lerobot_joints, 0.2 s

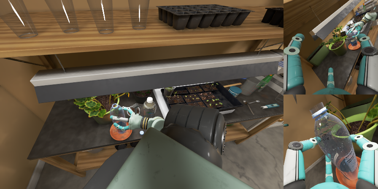R joints -25 -4 32 134 90 -62 105, 374 -261 203, 94 31 -12, 8 -56 -82, 74, tips 0 -38 146, 48 34 146, -36 12 145. L joints 83 53 -97 88 -17 64 147, 523 127 390, 0 -100 -7, -100 0 -5, 142, tips 0 82 147, 71 -41 147, -71 -41 147. Torso joints 481. Camera 70 -66 719, 40 -58 -71, -82 -57 0
{"right_j1.pos": -24.6, "right_j2.pos": -4.4, "right_j3.pos": 32.1, "right_j4.pos": 134.1, "right_j5.pos": 89.9, "right_j6.pos": -61.6, "right_j7.pos": 105.0, "right_grip.pos": 52, "right_thumb_x.pos": 0.0, "right_thumb_y.pos": -38.4, "right_thumb_z.pos": 145.8, "right_index_x.pos": 48.2, "right_index_y.pos": 33.8, "right_index_z.pos": 146.3, "right_middle_x.pos": -36.3, "right_middle_y.pos": 11.6, "right_middle_z.pos": 145.1, "left_j1.pos": 82.6, "left_j2.pos": 53.4, "left_j3.pos": -96.6, "left_j4.pos": 87.7, "left_j5.pos": -17.2, "left_j6.pos": 64.2, "left_j7.pos": 147.0, "left_grip.pos": 100, "left_thumb_x.pos": 0.0, "left_thumb_y.pos": 82.0, "left_thumb_z.pos": 146.6, "left_index_x.pos": 71.1, "left_index_y.pos": -41.0, "left_index_z.pos": 146.5, "left_middle_x.pos": -71.1, "left_middle_y.pos": -41.0, "left_middle_z.pos": 146.5, "t1.pos": 480.6}

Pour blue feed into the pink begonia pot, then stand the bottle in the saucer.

{"right_j1.pos": -24.6, "right_j2.pos": -4.4, "right_j3.pos": 32.1, "right_j4.pos": 134.1, "right_j5.pos": 89.9, "right_j6.pos": -61.5, "right_j7.pos": 105.0, "right_grip.pos": 42, "right_thumb_x.pos": 0.0, "right_thumb_y.pos": -31.7, "right_thumb_z.pos": 144.3, "right_index_x.pos": 25.7, "right_index_y.pos": 17.3, "right_index_z.pos": 143.4, "right_middle_x.pos": -26.1, "right_middle_y.pos": 13.1, "right_middle_z.pos": 143.5, "left_j1.pos": 82.6, "left_j2.pos": 53.4, "left_j3.pos": -96.6, "left_j4.pos": 87.7, "left_j5.pos": -17.2, "left_j6.pos": 64.2, "left_j7.pos": 146.9, "left_grip.pos": 100, "left_thumb_x.pos": 0.0, "left_thumb_y.pos": 82.0, "left_thumb_z.pos": 146.6, "left_index_x.pos": 71.1, "left_index_y.pos": -41.0, "left_index_z.pos": 146.5, "left_middle_x.pos": -71.1, "left_middle_y.pos": -41.0, "left_middle_z.pos": 146.5, "t1.pos": 480.6}
